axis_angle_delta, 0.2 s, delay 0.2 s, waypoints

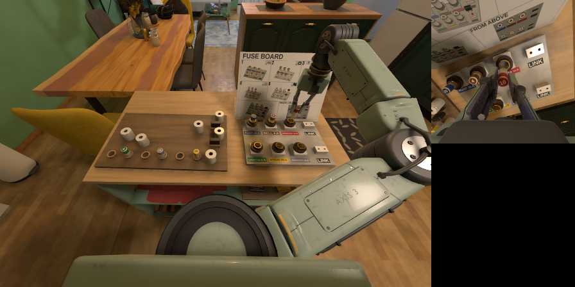R 718 -336 136, 0 1 -100, -38 -92 0, 20. Base. Head 1 53. Camera 230 1 538, 60 1 -80, 1 -100 0

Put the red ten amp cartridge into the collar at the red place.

position: 0.3 -0.6 -2.0; rotation: -0.31 -0.37 0.88 1.1; gripper: 1.6
base: 0.0 0.0 0.0
head: 0.6 -0.5
